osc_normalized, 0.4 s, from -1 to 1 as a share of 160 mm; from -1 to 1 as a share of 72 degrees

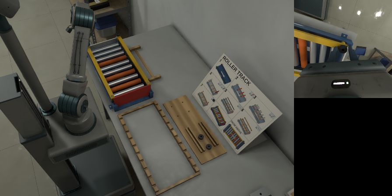R 250 522 908, 0 0 -100, -41 91 0, 34. Base. Camera 86 -785 1967, 25 56 -79, 91 -41 0

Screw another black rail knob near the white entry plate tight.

[0.002, -0.004, 0.000, -0.001, -0.002, 0.344, 0.65, 0.000, 0.000, 0.000]
